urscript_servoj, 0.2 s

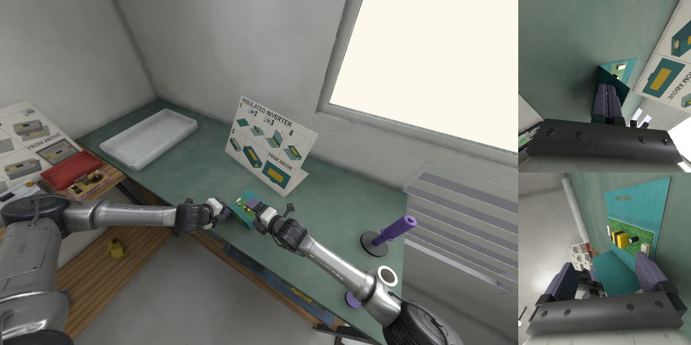R joints 56 11 -85 89 -131 19 98, 491 190 65, 25 90 -36, -9 -35 -93, 90. L joints 45 71 -76 128 -156 50 151, 451 294 49, 65 -17 -74, 72 -19 67, 0. Torso joints 330. Base. Head 27 50. Camera 230 35 656, 57 29 -77, 45 -89 0
servoj([0.9748, 0.1953, -1.4897, 1.5554, -2.2869, 0.3258, 1.7055]) # right
rq_move(12) # right
servoj([0.7839, 1.2377, -1.3206, 2.2383, -2.7290, 0.8786, 2.6434]) # left
rq_move(255) # left
set_torso([0.330])
set_base([0.000, 0.000, 0.0000])
set_head([0.4715, 0.8734])

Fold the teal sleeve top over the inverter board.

servoj([0.9712, 0.1920, -1.5057, 1.5400, -2.2783, 0.3140, 1.6981]) # right
rq_move(0) # right
servoj([0.7337, 1.2297, -1.3238, 2.2196, -2.7913, 0.8560, 2.6710]) # left
rq_move(241) # left
set_base([0.000, 0.000, -0.0001])
